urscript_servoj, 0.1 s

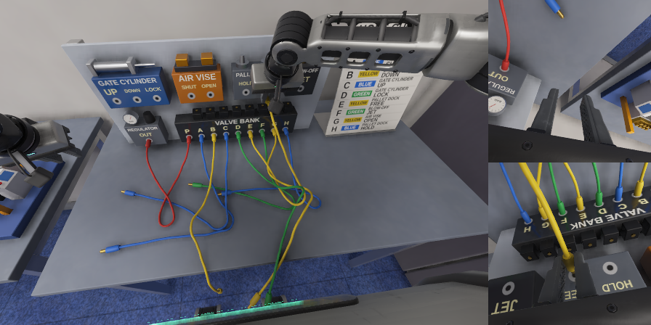R joints 95 35 -97 98 64 -72 69, 563 -131 221, 53 0 -85, 0 100 0, 13. L joints 110 79 -121 120 60 -65 69, 449 380 178, 47 17 -87, -34 94 0, 30. Torso joints 468. Base. Head -7 52. Camera 114 -9 514, 61 -8 -79, -12 -99 0
servoj([1.6573, 0.6127, -1.6931, 1.7161, 1.1151, -1.2554, 1.2049]) # right
rq_move(224) # right
servoj([1.9211, 1.3771, -2.1076, 2.0896, 1.0402, -1.1400, 1.2020]) # left
rq_move(184) # left
set_torso([0.468])
set_base([0.000, 0.000, 0.0000])
set_head([-0.1221, 0.9068])

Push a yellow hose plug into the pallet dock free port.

servoj([1.6722, 0.5999, -1.7100, 1.6875, 1.1318, -1.2387, 1.1932]) # right
rq_move(254) # right
set_base([0.000, 0.000, 0.0003])
set_head([-0.1228, 0.9039])
